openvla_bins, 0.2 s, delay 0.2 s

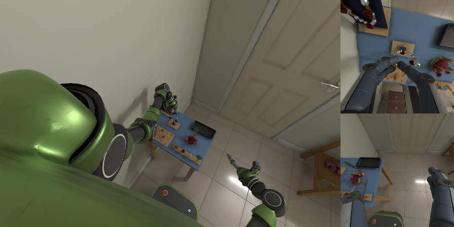R 392 263 727, 31 -22 92, 91 34 -23, 126, tips 0 -75 146, 12 74 147, -12 74 147. L 10 -2 1047, 0 56 83, 89 39 -26, 0, tips 0 9 145, 12 -6 146, -12 -10 148. Base. Head 32 56. Camera 1024, 0 -56 -83

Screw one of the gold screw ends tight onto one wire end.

128 128 128 128 128 128 255 128 128 128 128 128 128 128 128 128 127 130 128 129 167 185 1 128 128 128 128 128 128 128 128 128 128 128 128 128 128
